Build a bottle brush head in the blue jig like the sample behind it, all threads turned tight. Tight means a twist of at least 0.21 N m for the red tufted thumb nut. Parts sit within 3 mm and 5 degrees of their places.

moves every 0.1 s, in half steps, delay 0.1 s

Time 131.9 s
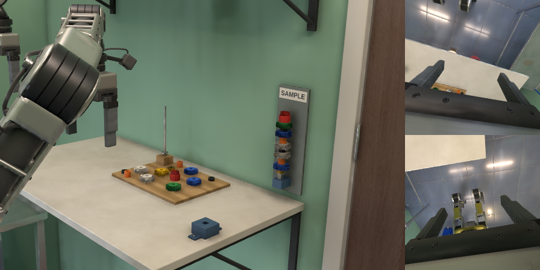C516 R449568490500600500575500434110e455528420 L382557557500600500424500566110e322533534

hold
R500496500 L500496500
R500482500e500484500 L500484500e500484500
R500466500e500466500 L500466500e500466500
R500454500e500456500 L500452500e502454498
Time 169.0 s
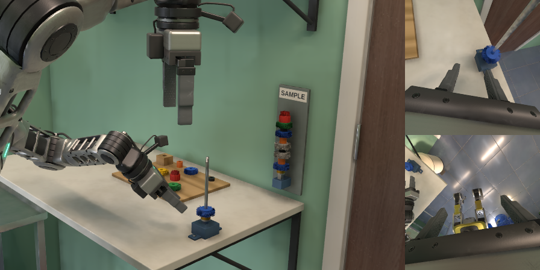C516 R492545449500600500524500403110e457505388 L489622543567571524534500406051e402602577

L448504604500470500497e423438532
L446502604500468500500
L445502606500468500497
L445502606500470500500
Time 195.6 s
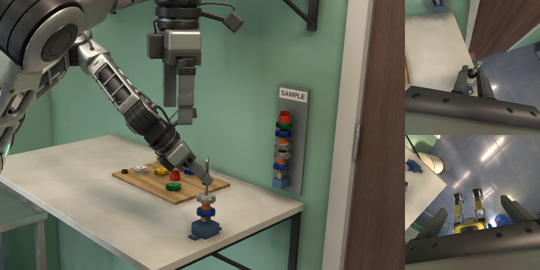C516 R492545449500600500524500403110e457505388 L507606536569571516524500403019e424531571

L500526500500500500513
L500512500
hold
hold
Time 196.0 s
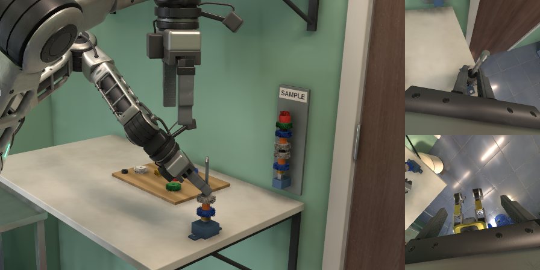C516 R492545449500600500524500403110e457505388 L507611536569571516524500403019e426535571

hold
hold
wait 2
L472498495
L447496492
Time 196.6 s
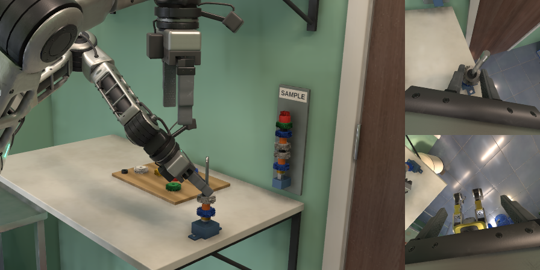C516 R492545449500600500524500403110e457505388 L507611536569571516524500403032e426535571

L427496510500494500500
L423500538500488500504e436514539
L436508571500482500500e424530545
L454514593500478500503e423536540
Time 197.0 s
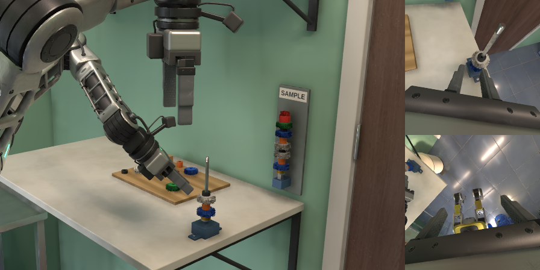C516 R492545449500600500524500403110e457505388 L493610538568571519528500404036e416535576

L462518603502476500500e422540536
L462516605502474500503e419546531
L461514607500474500500e416552525
L461516607500474500500e415560520
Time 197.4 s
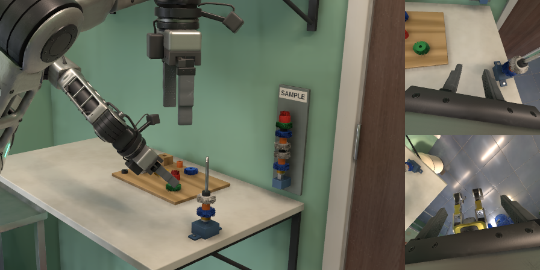C516 R492545449500600500524500403110e457505388 L484613559564570531544500410042e399544584

L462516605500474500500e418572513
L462516605502474500505e419586507
L462516605502476500500
L462516605500476502503
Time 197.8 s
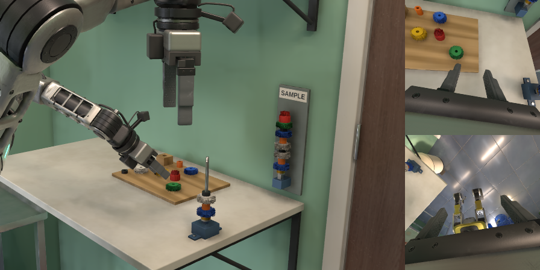C516 R492545449500600500524500403110e457505388 L476616581557570542560500420047e381560587

L460518602500474502500e450588482
L460516602502474500500e465564481
L458516604502474500500e470542484
L460514604500476500505e480526488
